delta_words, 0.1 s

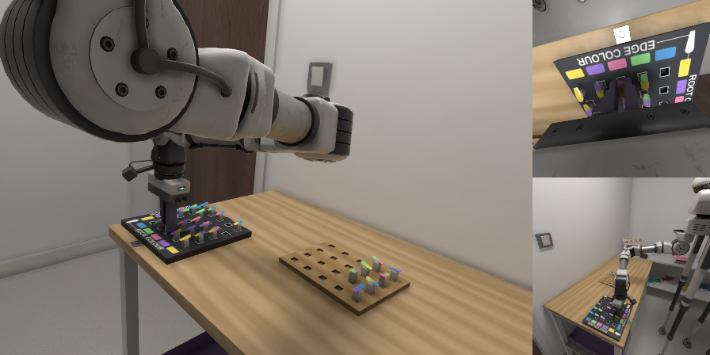R -202 344 736, 0 100 0, -70 0 71, 12. Base. Camera 382, 2 27 96, 100 -9 0

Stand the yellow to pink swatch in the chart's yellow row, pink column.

R down 7 near 1 close 3 B500500500
